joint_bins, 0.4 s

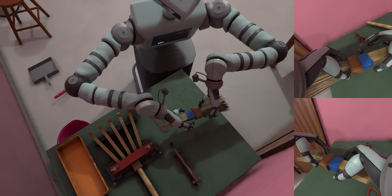R joints 92 75 -64 117 91 -34 86, 569 -50 74, -18 77 -61, 98 21 -2, 55, tips 8 4 104, 19 72 105, 3 72 105. L joints 103 53 -57 120 95 -109 148, 559 21 80, 5 -43 -90, -96 -28 8, 40, tips 4 -12 106, 23 -61 105, 3 -68 106. Torso joints 73. Base. Camera 856 -251 947, -43 6 -90, 25 97 -5

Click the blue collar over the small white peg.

136 132 124 129 136 129 125 160 128 129 128 127 127 128 128 128 128 129 128 128 128 129 127 129 80 128 128 128 128 128 128 128 128 128 127 128 128 128
